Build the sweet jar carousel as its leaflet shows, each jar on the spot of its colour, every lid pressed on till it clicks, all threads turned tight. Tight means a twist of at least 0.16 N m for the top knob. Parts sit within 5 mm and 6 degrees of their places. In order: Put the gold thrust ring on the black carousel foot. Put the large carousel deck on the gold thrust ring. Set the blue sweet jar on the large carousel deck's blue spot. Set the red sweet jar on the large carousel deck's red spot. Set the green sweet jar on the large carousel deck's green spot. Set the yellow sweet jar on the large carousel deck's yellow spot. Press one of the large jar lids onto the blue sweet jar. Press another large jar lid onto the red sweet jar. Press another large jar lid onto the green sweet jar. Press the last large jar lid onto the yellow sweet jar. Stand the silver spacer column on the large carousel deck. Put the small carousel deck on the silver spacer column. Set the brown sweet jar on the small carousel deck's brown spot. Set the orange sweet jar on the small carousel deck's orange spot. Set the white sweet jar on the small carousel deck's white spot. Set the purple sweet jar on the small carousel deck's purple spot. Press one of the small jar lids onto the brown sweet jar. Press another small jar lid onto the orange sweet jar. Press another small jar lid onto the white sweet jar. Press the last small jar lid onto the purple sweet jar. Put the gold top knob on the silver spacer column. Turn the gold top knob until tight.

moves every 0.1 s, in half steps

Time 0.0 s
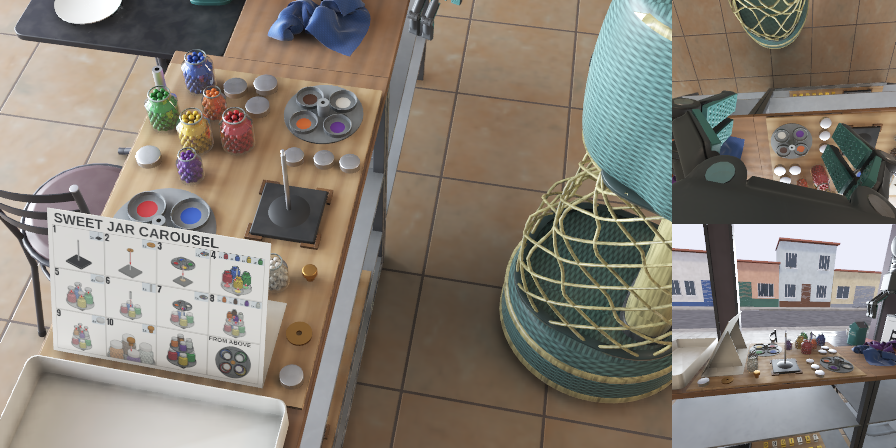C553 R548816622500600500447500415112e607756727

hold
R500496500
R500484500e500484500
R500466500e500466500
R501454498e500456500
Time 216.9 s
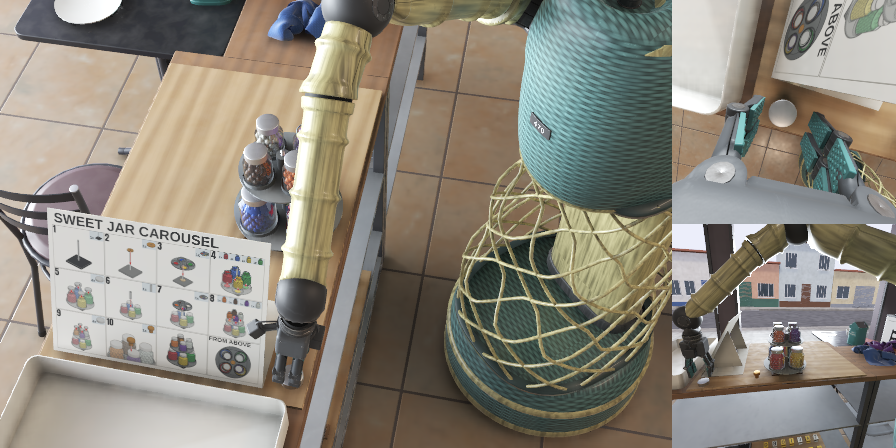C553 R474877460487599503521500598060e507744548

R499508502
R500502500
hold
hold
hold
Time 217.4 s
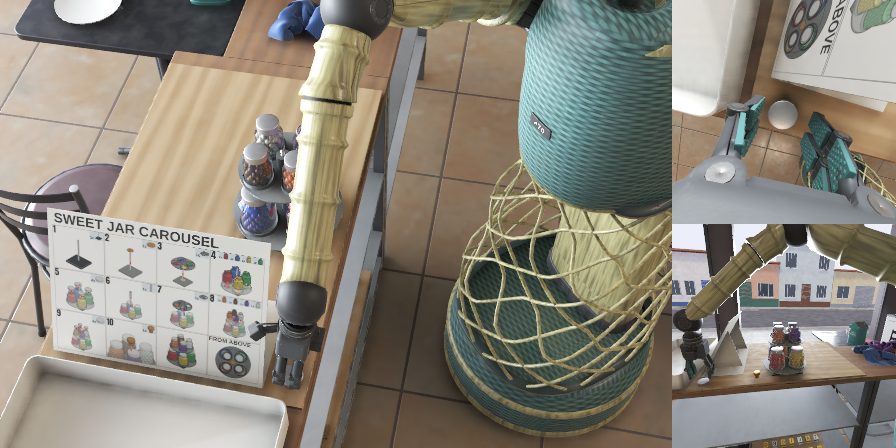C553 R474878460486599503521500598060e507745548

R498518499
R494538498
R494544498
R497534501
R501518503
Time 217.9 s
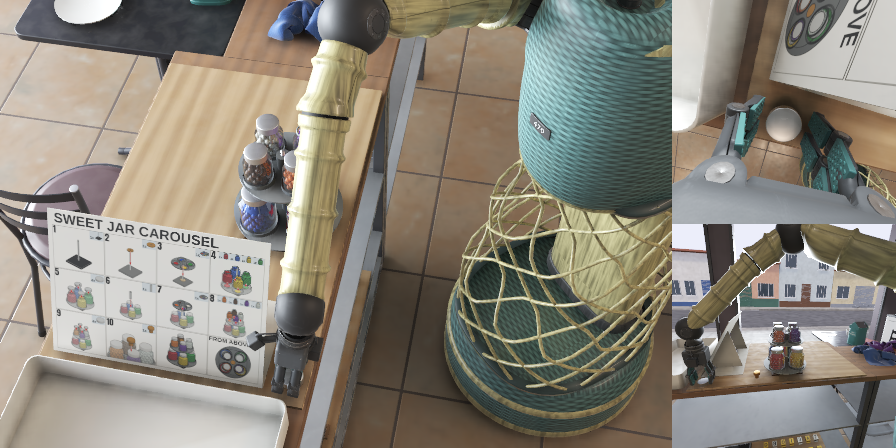C553 R473887460487599503521500598060e505750546

R502506501
hold
R500500500500500500469
hold
hold
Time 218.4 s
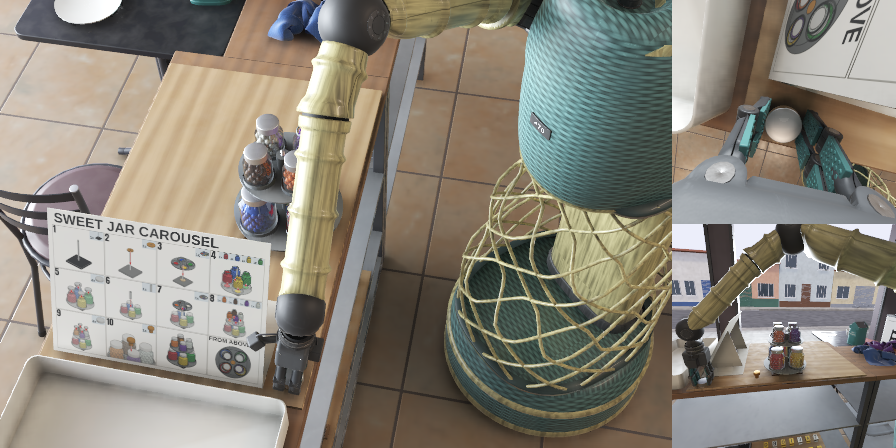C553 R473887460487599503521500598044e505751546

hold
R500496500
R502472501
R506446507
R515424523
R525416542
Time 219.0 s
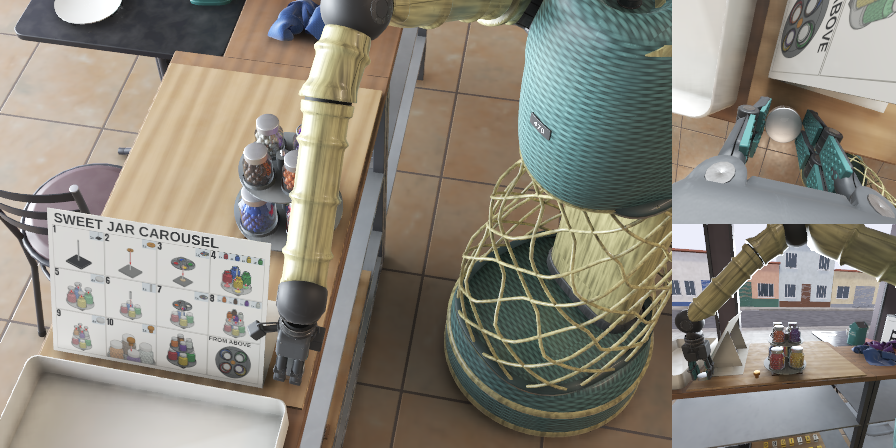C553 R474877462486599502521501598044e507742549

R535426559
R544440570e517422556
R547450578e518426558
R550454583e523428558
R550456583e525432559
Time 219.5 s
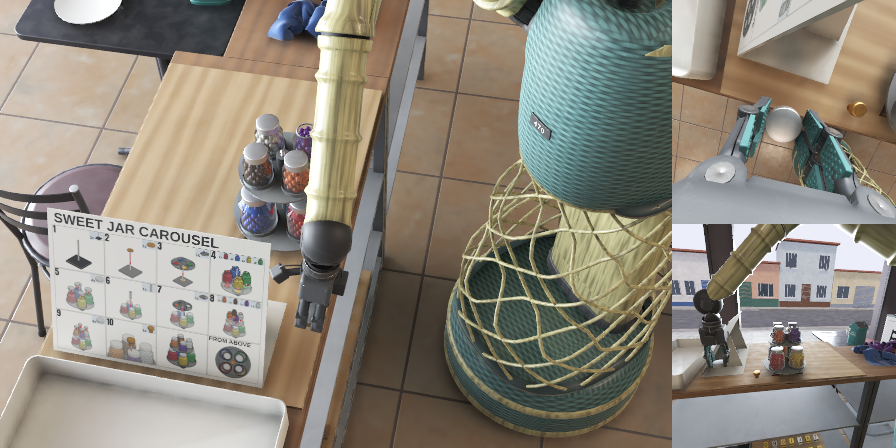C553 R486861481486599502521501598044e513720564

R547458584e526436561
R542458587e526440566
R535456588e524442571
R529454592e522446577
R522456594e520450583
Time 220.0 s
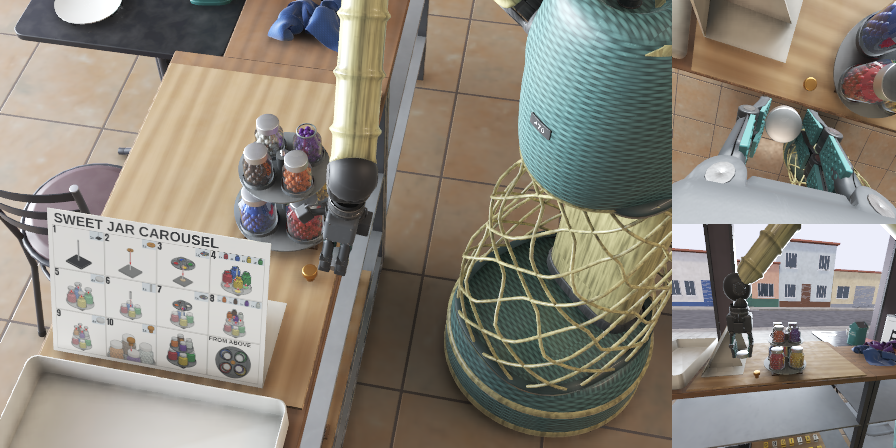C553 R496849504486599502521501598044e521703583

R516456594e518456588
R508456595e517460594
R501456597e516466598
R495456597e515472602
R488456594e513478606
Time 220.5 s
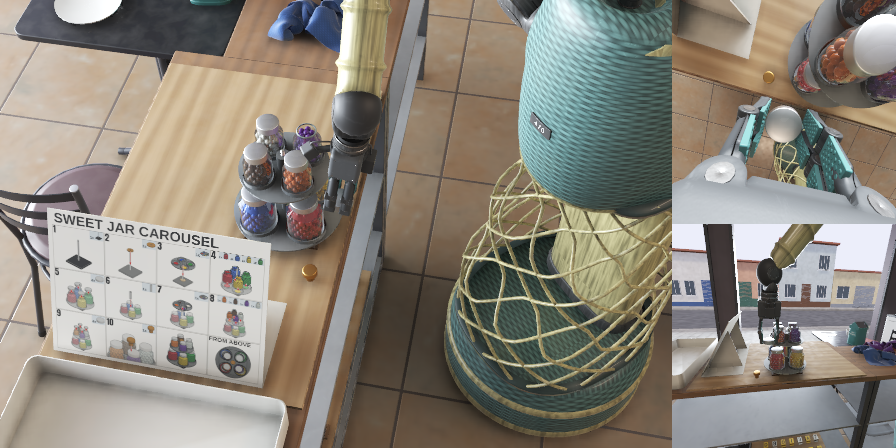C553 R498837530486599502521501598044e526693609

R483458594e514484608
R482458596e518488610
R483458594e521492609
R482460585e522496600
R485466573e520500587
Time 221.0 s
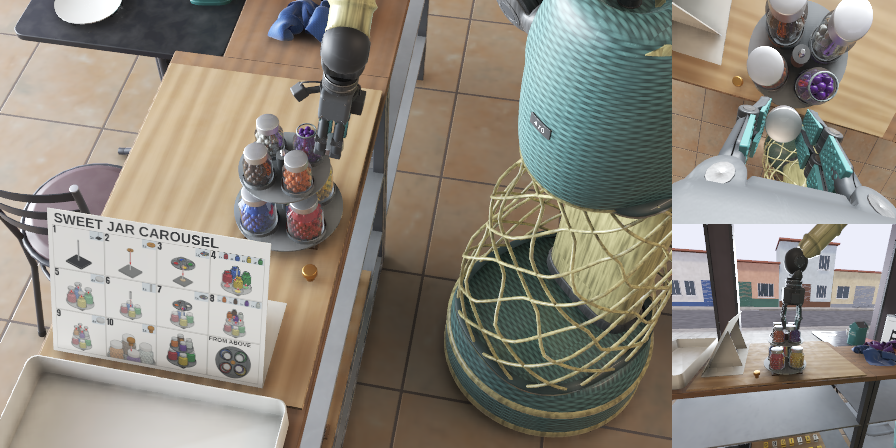C553 R494826554487599502521501598044e531690639

R488476553e517500562
R493486536e512500537
R495492518e506500517
R497496507e503500508
Re502500501
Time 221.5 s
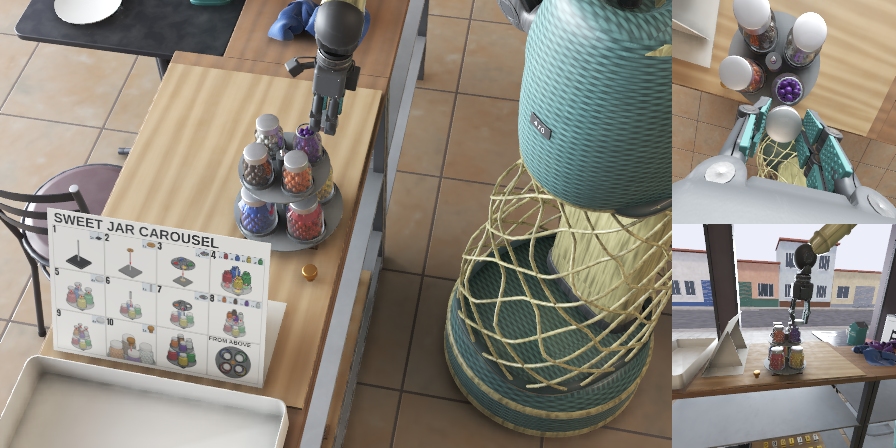C553 R492822563487599503521500598044e534690649

hold
hold
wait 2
R477506504
R455512506
R448514506
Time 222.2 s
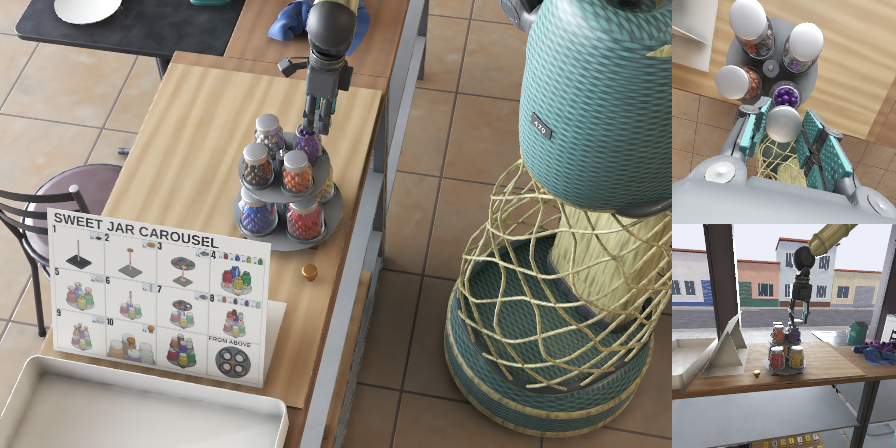C553 R487823564487599503522500598044e531691649

R460512504
R482512502
R496516500
R501520498
R501520498
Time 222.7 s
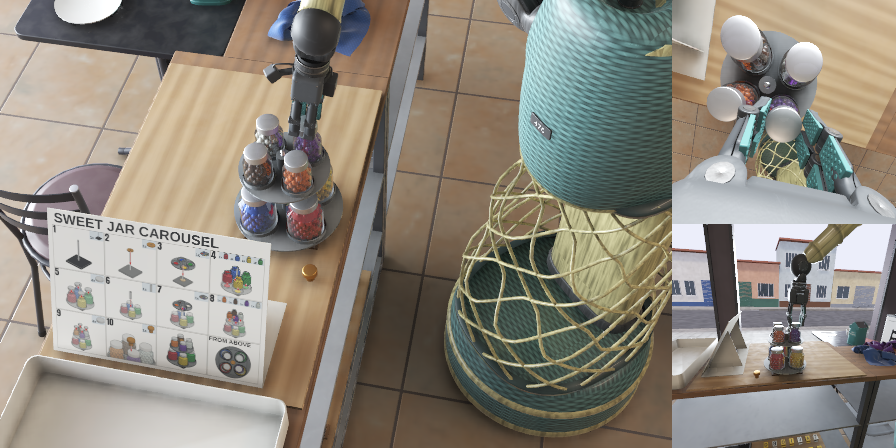C553 R482828564487599503521500598044e527693647

R500520500
R502520501
R502520501e489504489
R500520500e489506489
R498520499e491506490
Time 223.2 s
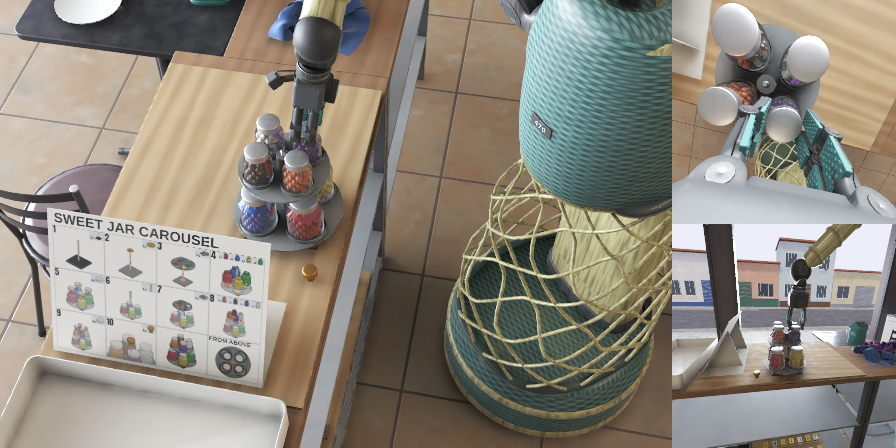C553 R482832564486599502521500598045e525694645

Re495504492
hold
hold
R496500499
R496492500
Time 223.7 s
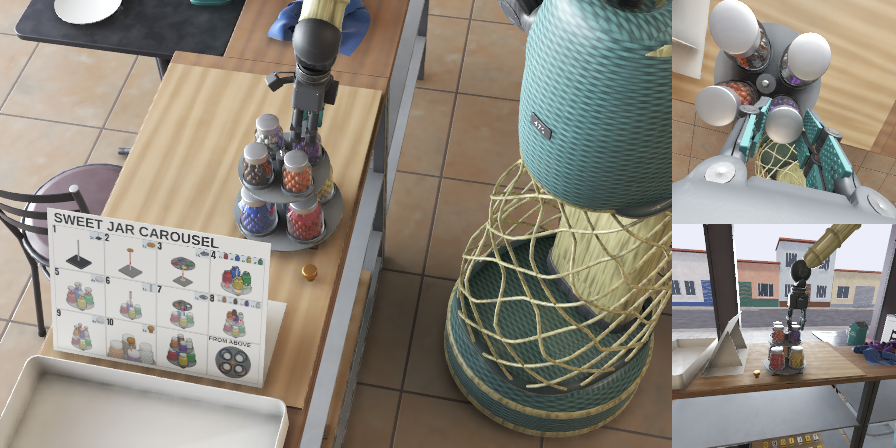C553 R482832564487599503521500598044e525694645

R498484499
R500482500
R503486499
hold
hold
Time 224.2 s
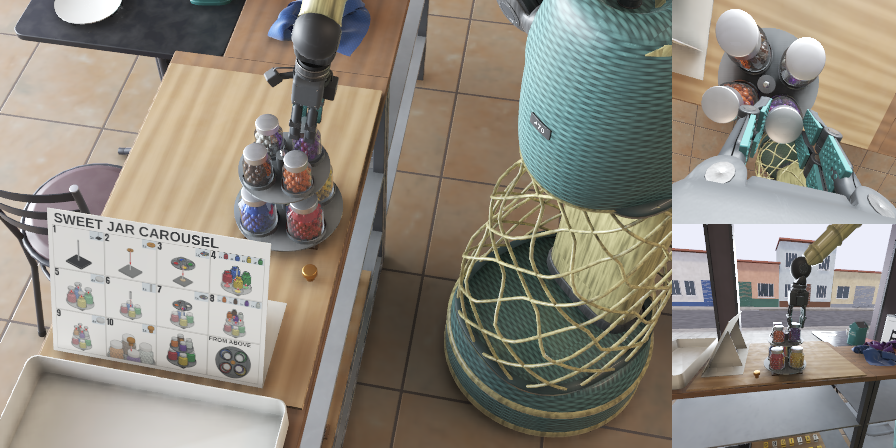C553 R482829564487599503522500598044e527694646

hold
hold
R500490500
R500482500
R500484500
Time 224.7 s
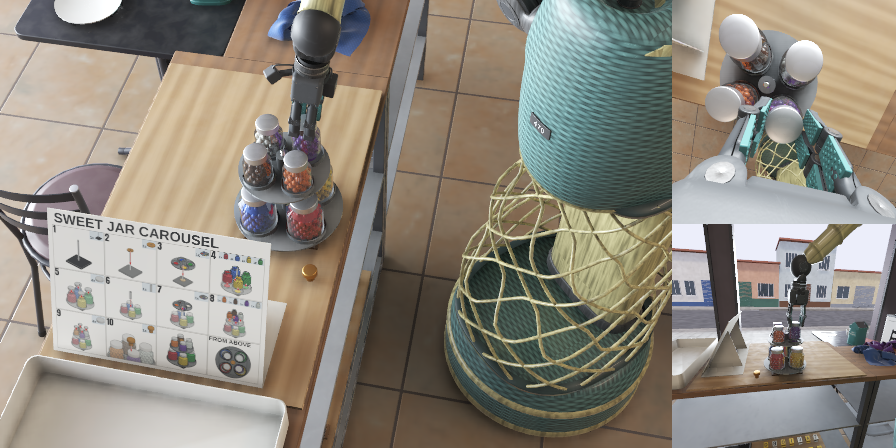C553 R482827565487599503521500598044e527694648

hold
R501498498
hold
hold
hold
R500506500
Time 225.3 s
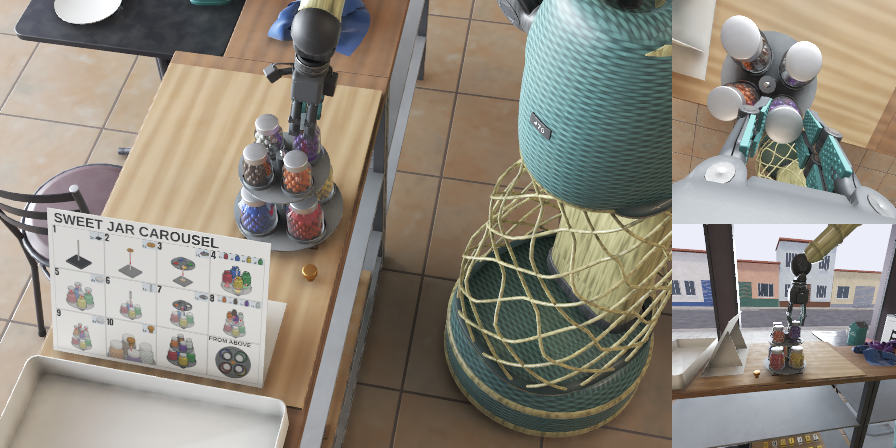C553 R482827565487599503521500598044e528693648

R500514500
R500518500
R501518498
R503516499
R502516501
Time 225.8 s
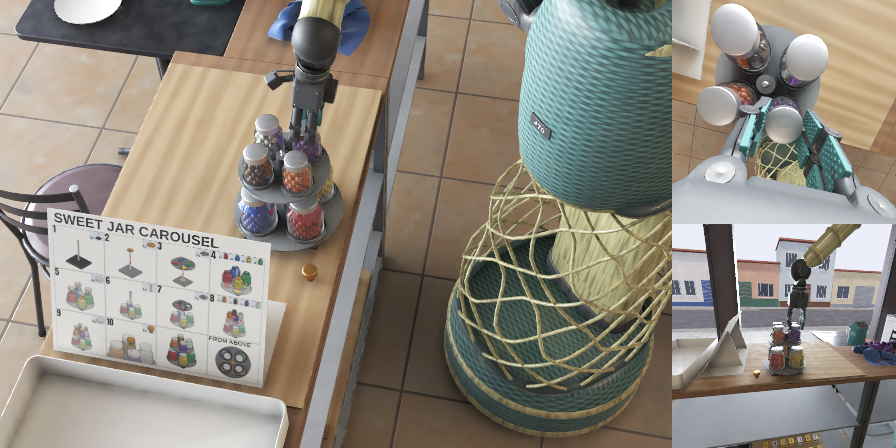C553 R482832565487599503521500598044e526694645

R500518500
R500518500
hold
hold
hold
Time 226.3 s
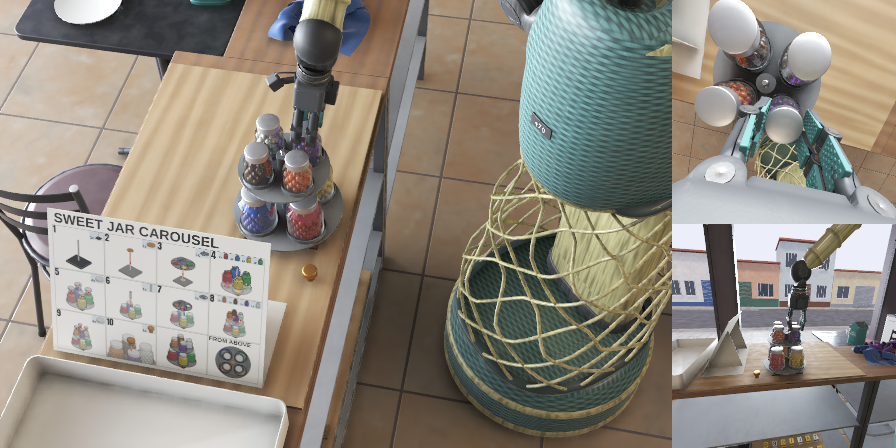C553 R482832565487599502521500598044e525694644

R496504500
R496494500
R498486499e505498508
R500482500e507496509
R501486498e506496507
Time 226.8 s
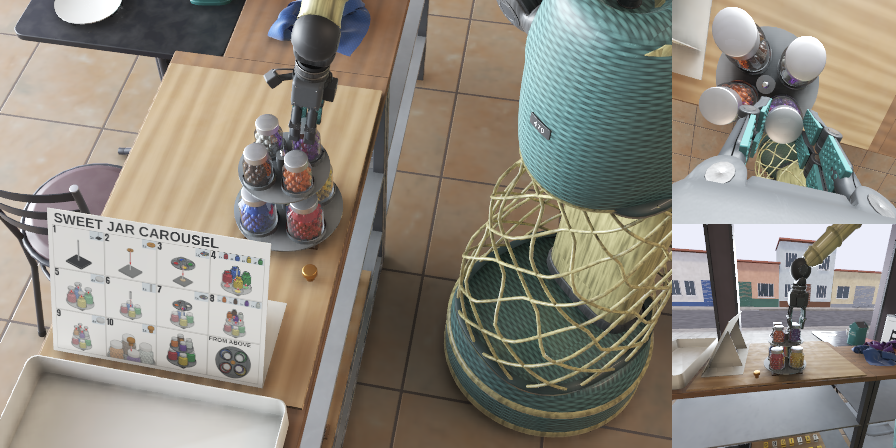C553 R482830565487599503521500598043e526694646

Re501498503
R500498500
hold
hold
hold
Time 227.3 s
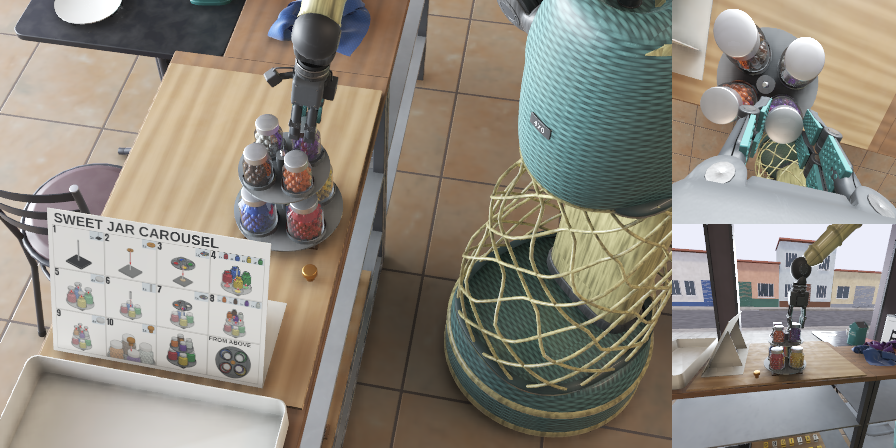C553 R482830565487599503521500598043e526694647

hold
R501508498
R501514498500500500513
R500512500
R500504500
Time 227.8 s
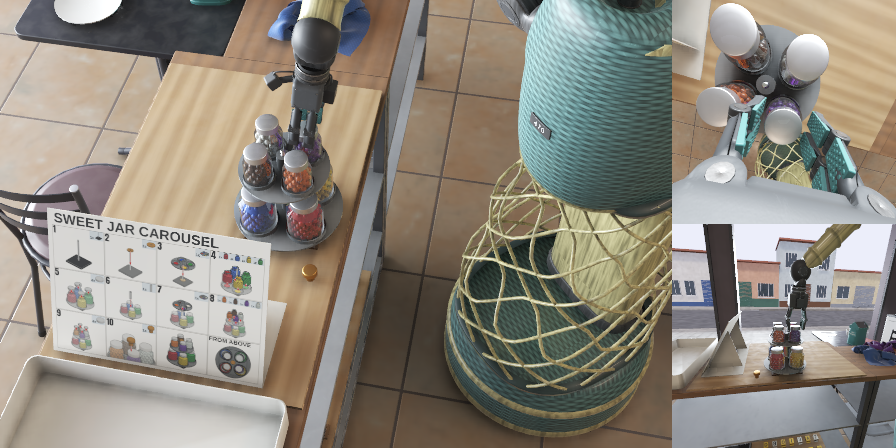C553 R481832565487599503521500598057e525694645

hold
R503494499
R503474497
R504452489500504500500
R515446465499512497500
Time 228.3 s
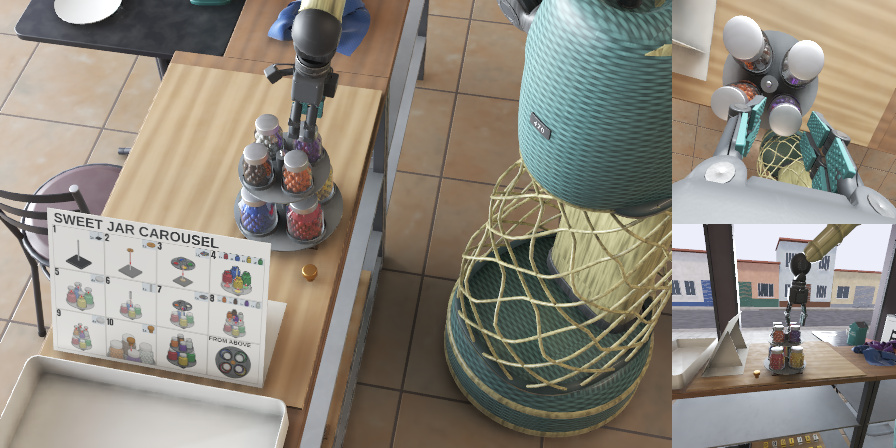C553 R482825563487599503524501597057e528693647

R527458435500520496496
R531490413498526493500
R528520406498528493496
R515536405497530492500
R502538405495530492500
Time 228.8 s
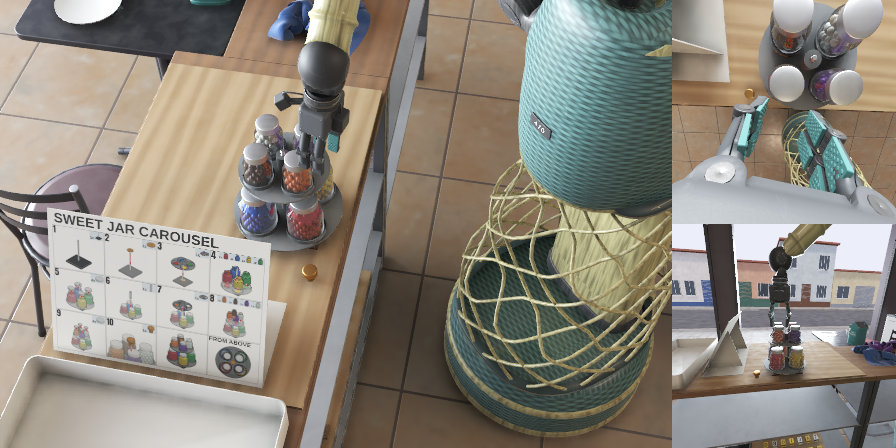C553 R489826540494600504547500588051e528691626

R484540406495530492500
R472542410494528493497
R469556419493526495500
R472570434495522496500
R480588458497514497500
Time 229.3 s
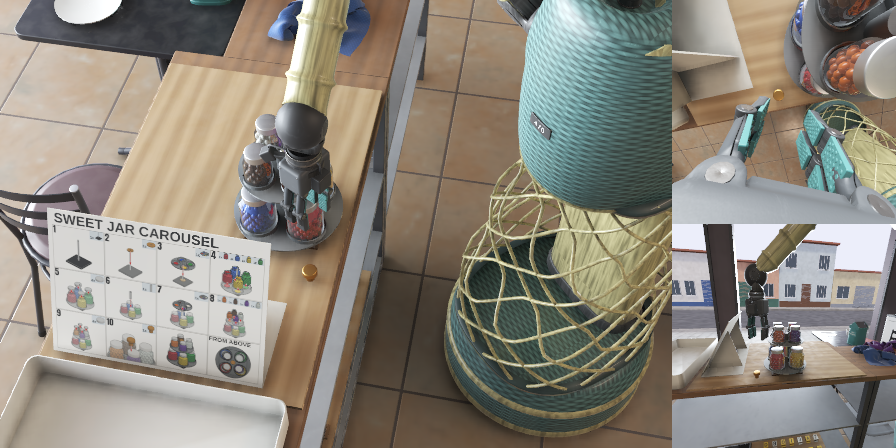C553 R482841518500600501566499575048e517700601

R489598479
R494604493497502501500
R498604499e467548453
R500596500
R499582502
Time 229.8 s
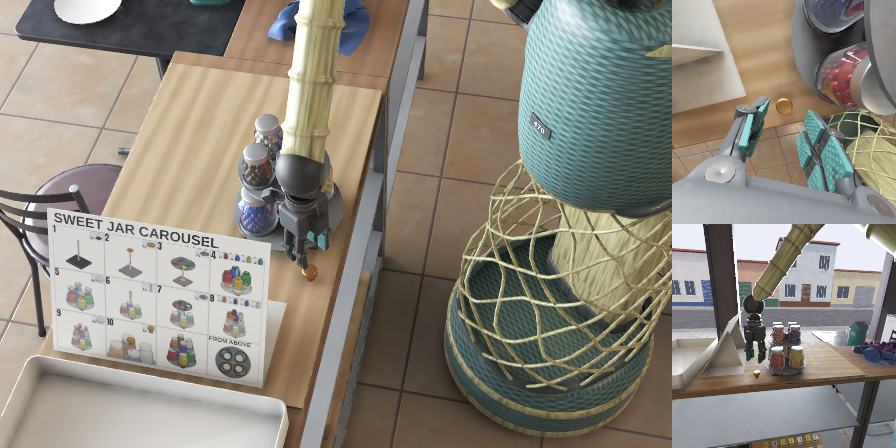C553 R481868517500600501567499574048e507714587

R499558504
R501536503
R502518501
R502510501
hold
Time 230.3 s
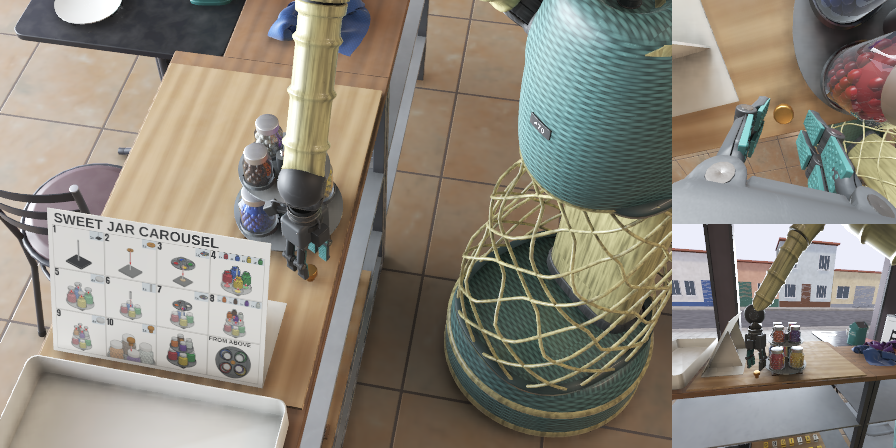C553 R481875517500600500567500574048e505719581

hold
hold
R500518500
R498536499
R498540499
R500530500
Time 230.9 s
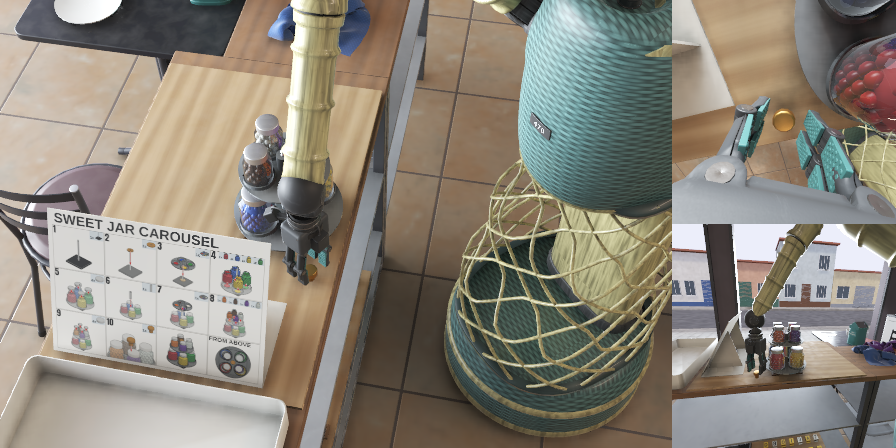C553 R481881517500600501568500574048e503722578

R502516501
hold
hold
R500500500500500500467
hold
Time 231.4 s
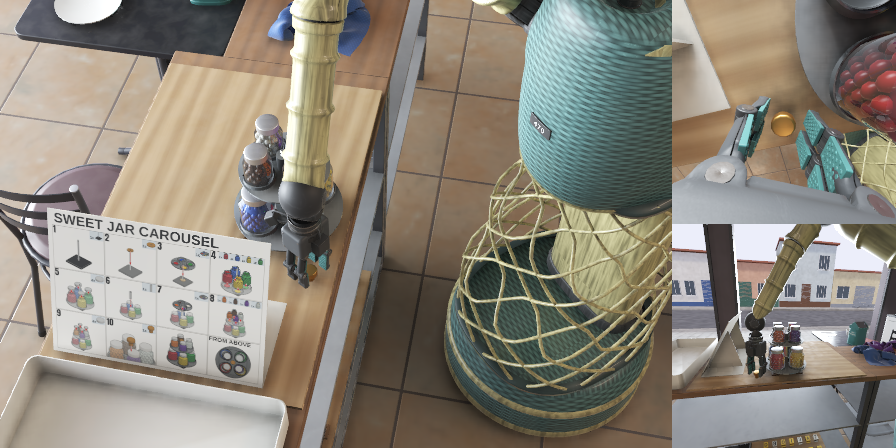C553 R481883517500600500567500574041e503724577

hold
R501500498
R501494498
R500474500
R500446500
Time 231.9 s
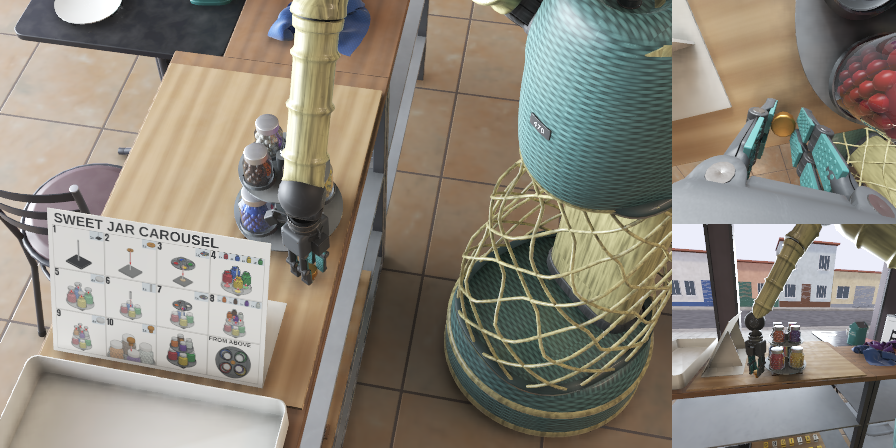C553 R481882517500600500568500574029e503722578

R502420501
R502404501
R502398501
R501396498
R500398500
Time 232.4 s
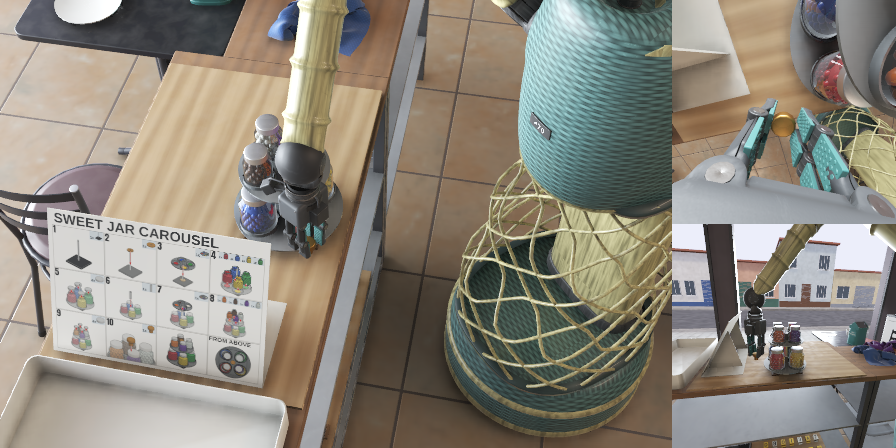C553 R481857517499600500568500574029e511709591

R500398500
R500398506
R497400514
R494408532
R491418552
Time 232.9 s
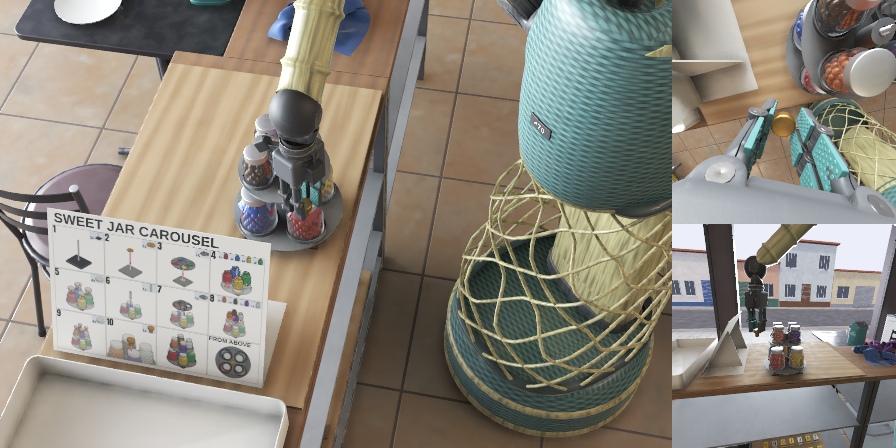C553 R480830520499600500568500574029e519698608

R485436573
R480452585
R479468593
R481478595
R482486587
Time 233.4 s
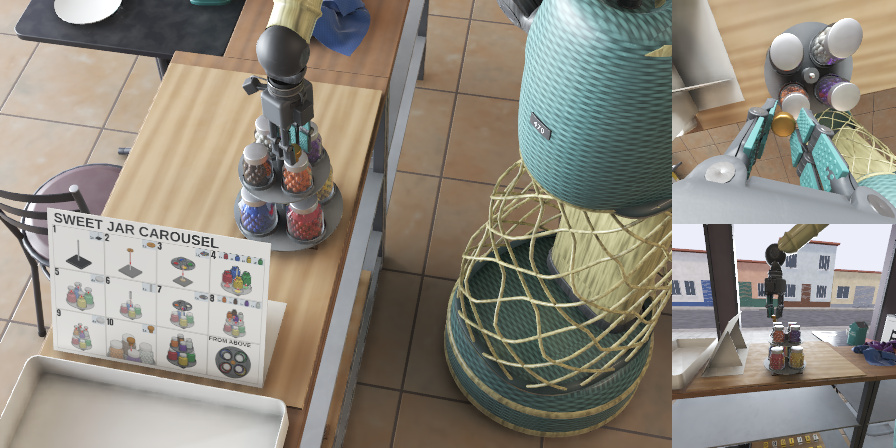C553 R476818543500600500568500574029e524694632

R485496573
R489510545
R495520519
R499518504
R500510500
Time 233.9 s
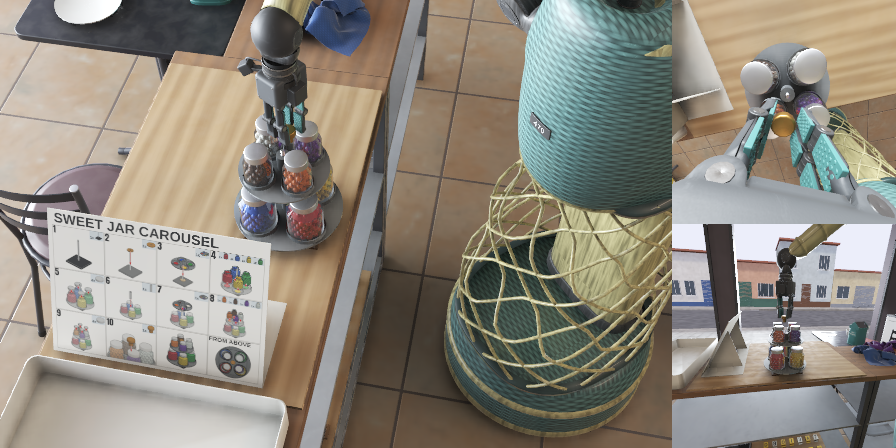C553 R473820554500600500568500574029e524694640

hold
hold
hold
hold
hold
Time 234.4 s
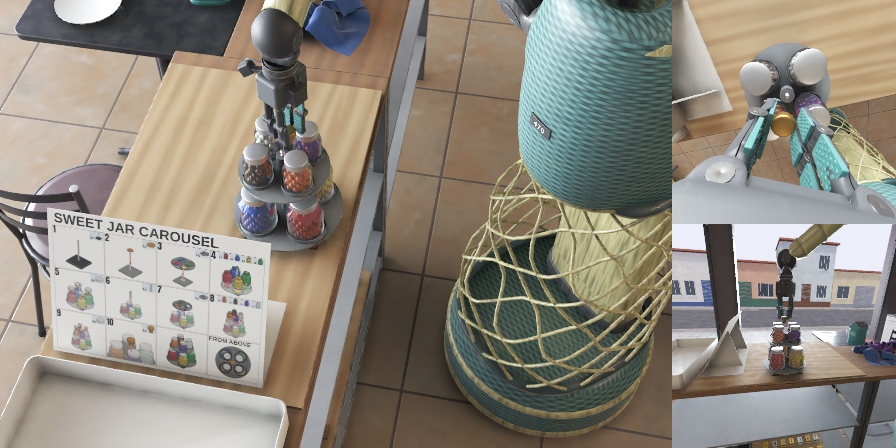C553 R473820554500600500568500574029e524695640

hold
R493506508
R485514516
R482514519
R485512516
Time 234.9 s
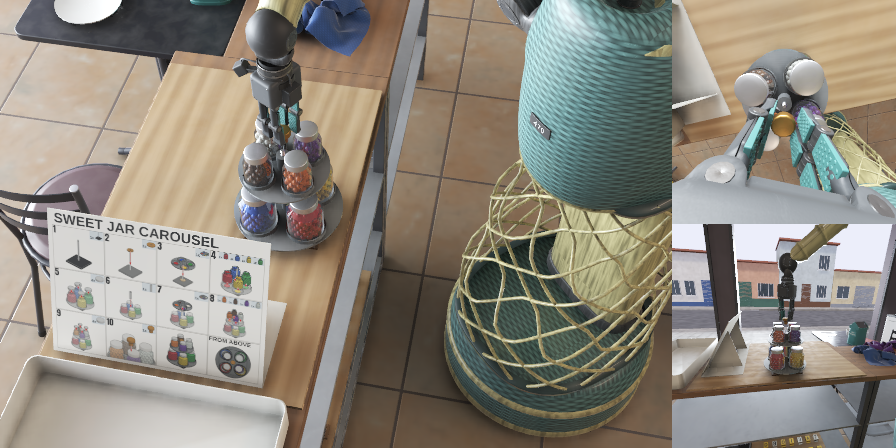C553 R470823557500600500568500574029e522696641

R493512506
R500514500
R501516498
R500518500
R502518501
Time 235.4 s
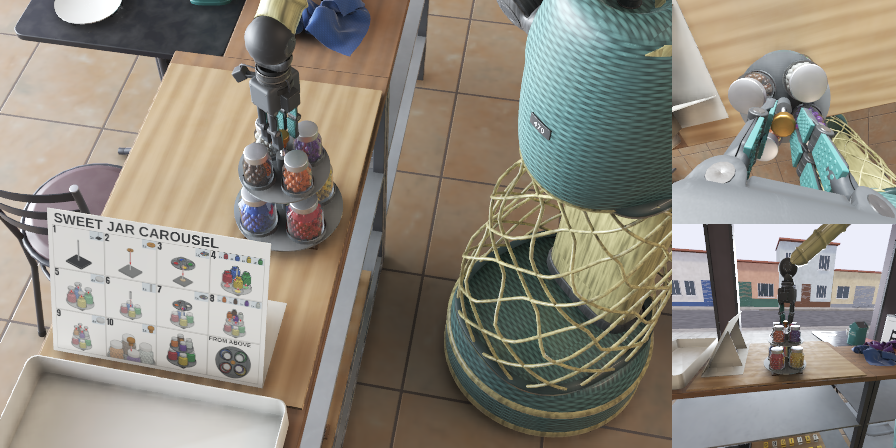C553 R470828558500600500568500574029e520697640

R502518501
R501516498
R501516498e489508500
R500516500
R502516501
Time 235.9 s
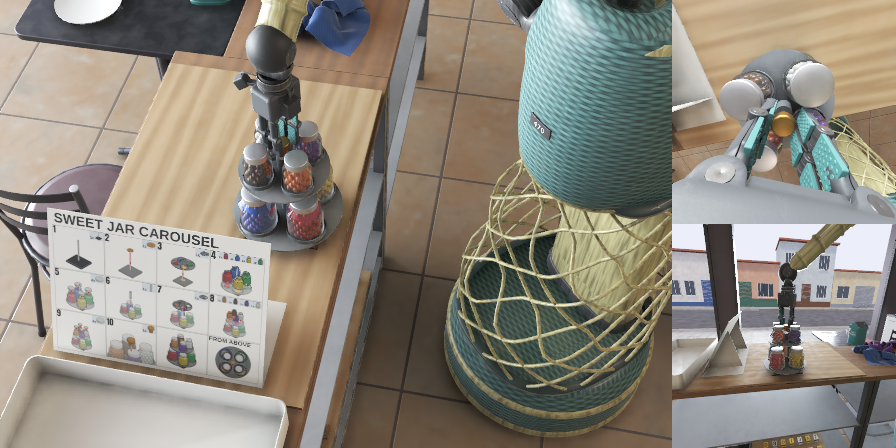C553 R469832558500600500568500574029e517699639

R502510501
hold
hold
R502504501500514500500
R502504501500528500500
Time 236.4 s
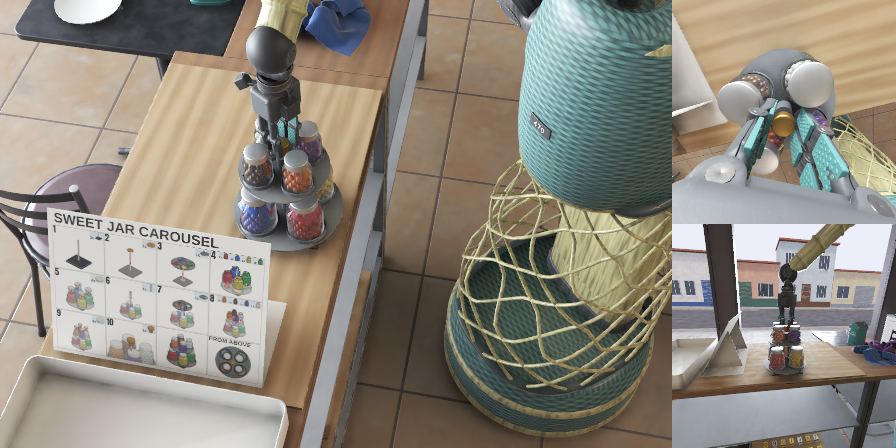C553 R469833558500600500572500569029e518699638

R503504499500540500500
R503504499500544500500
R501504498500542500500
R501504498500534500510
R500504500500520500504
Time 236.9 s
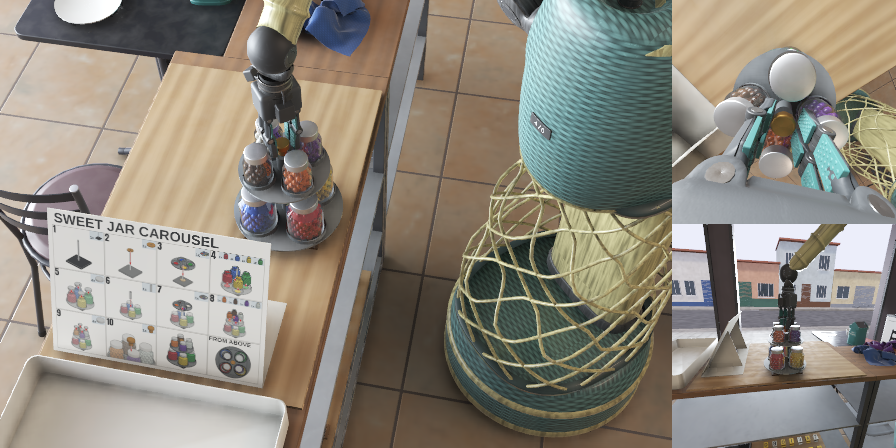C553 R470833558500600500591500540037e522695630

R500500500
R501486498
R501476498
R501476498
R501482498
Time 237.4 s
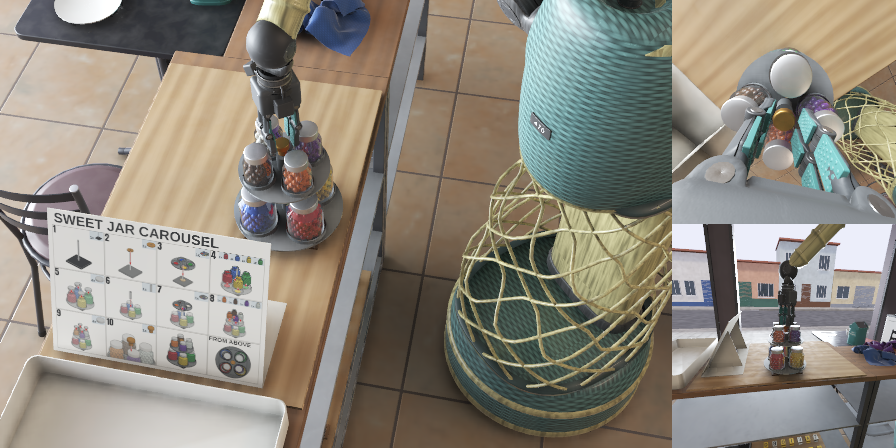C553 R470829558500600500592500539033e524693631

R501490498
hold
hold
R500500500500500500479
hold
hold
